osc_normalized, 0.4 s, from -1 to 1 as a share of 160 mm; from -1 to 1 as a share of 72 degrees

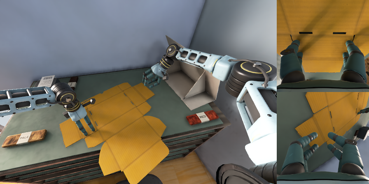R 590 -171 908, -1 57 -82, -1 82 57, 25, tips 19 -21 131, 19 20 131, -19 21 131, -19 -21 131. L 456 200 829, 0 0 -100, -91 -41 0, 112, tips 19 66 131, 19 -66 131, -19 -66 131, -19 66 131. Base. Head -12 48. Camera 131 -17 1364, 65 -14 -74, -21 -98 0

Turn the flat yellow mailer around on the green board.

[0.000, 0.000, 0.000, 0.000, 0.000, 0.000, 0.55, 0.000, 0.000, 0.000, 0.000, 0.000, 0.000, 0.000, 0.000, 0.000, 0.000, 0.000, 0.000, -0.080, -0.045, -0.014, 0.000, -0.001, 0.080, -1.00, 0.000, 0.000, 0.000, 0.000, 0.000, 0.000, 0.000, 0.000, 0.000, 0.000, 0.000, 0.000, 0.000, 0.000, 0.000, 0.000, 0.000]
